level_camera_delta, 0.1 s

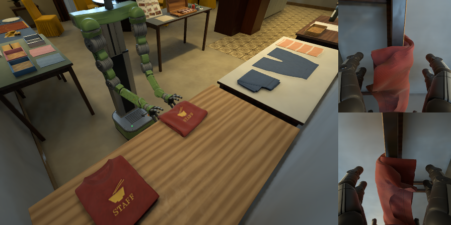R -80 914 846, 69 -4 -72, 2 100 -3, 126, tips 19 -72 146, 18 72 147, -18 72 147, -18 -72 146. L 68 913 980, 69 -4 -72, -2 -100 3, 126, tips 19 72 146, 18 -72 146, -18 -72 147, -18 72 147. Base. Camera 1694, -1 71 70, 100 2 0

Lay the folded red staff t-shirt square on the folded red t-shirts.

R511498487499500498500t500499500i500501500m500501500r500499500 L511498489499500499499t500501500i500499500m500499500r500501500
